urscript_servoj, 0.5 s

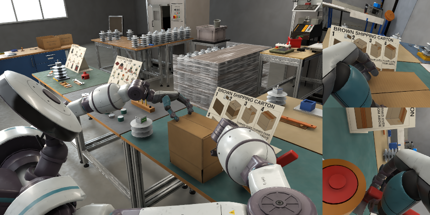R joints 146 53 -109 110 42 -77 30, 839 -330 173, 25 -69 -68, 94 34 0, 16, tips 22 41 153, 33 78 154, 9 77 153. L joints 111 57 -62 111 77 -44 70, 796 106 263, 8 -77 -63, -99 0 -12, 70, tips 21 -13 153, 30 -103 155, 6 -103 154. Torso joints 286. Base. Camera 26 -706 796, 57 72 -41, 77 -64 -5
servoj([2.5412, 0.9166, -1.9087, 1.9249, 0.7389, -1.3453, 0.5201]) # right
rq_move(220) # right
set_thumb([0.022, 0.041, 0.153]) # right
set_index([0.033, 0.078, 0.154]) # right
set_middle([0.009, 0.077, 0.153]) # right
servoj([1.9444, 1.0016, -1.0747, 1.9400, 1.3489, -0.7761, 1.2220]) # left
rq_move(105) # left
set_thumb([0.021, -0.013, 0.153]) # left
set_index([0.030, -0.103, 0.155]) # left
set_middle([0.006, -0.103, 0.154]) # left
set_torso([0.286])
set_base([0.000, 0.000, 0.0000])

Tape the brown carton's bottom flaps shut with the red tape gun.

servoj([2.5722, 0.8341, -1.9915, 2.0415, 0.4724, -1.4292, 0.4590]) # right
rq_move(252) # right
set_thumb([0.023, 0.064, 0.145]) # right
set_index([0.031, 0.065, 0.150]) # right
set_middle([0.008, 0.068, 0.150]) # right
servoj([1.9362, 0.9996, -1.0820, 1.9390, 1.3345, -0.7719, 1.2235]) # left
rq_move(96) # left
set_thumb([0.016, -0.009, 0.153]) # left
set_index([0.030, -0.102, 0.155]) # left
set_middle([0.004, -0.103, 0.155]) # left
set_torso([0.288])
set_base([0.000, 0.000, 0.0005])
